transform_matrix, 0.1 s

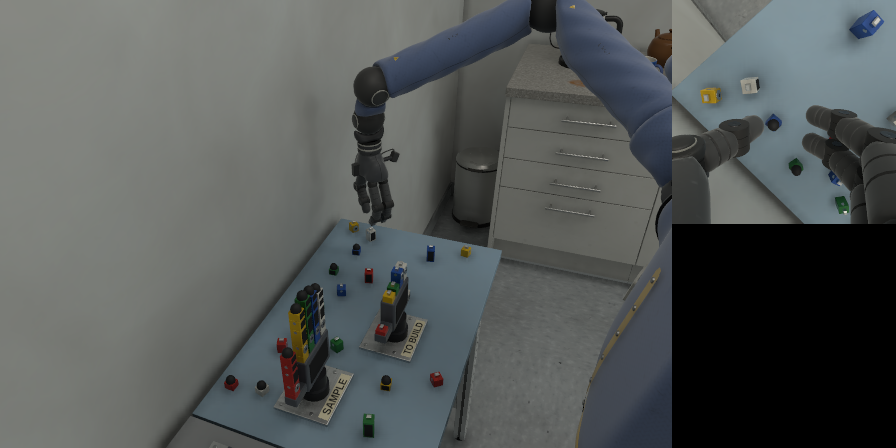R 791 -357 130, -3 1 -100, -84 54 2, 40, tips 0 -32 176, 15 31 178, -15 30 178. Base. Camera 176 768 941, 45 -70 -55, -85 -52 -4
matrix: -0.540 -0.841 -0.026 0.791 -0.841 0.541 0.005 -0.357 0.010 0.025 -1.000 0.130; gripper: 0.040; thumb: 0.000 -0.032 0.176; index: 0.015 0.031 0.178; middle: -0.015 0.030 0.178
base: 0.000 0.000 0.000

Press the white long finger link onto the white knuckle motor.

matrix: -0.584 -0.812 0.001 0.819 -0.812 0.584 -0.007 -0.394 0.006 -0.005 -1.000 0.087; thumb: 0.000 -0.031 0.177
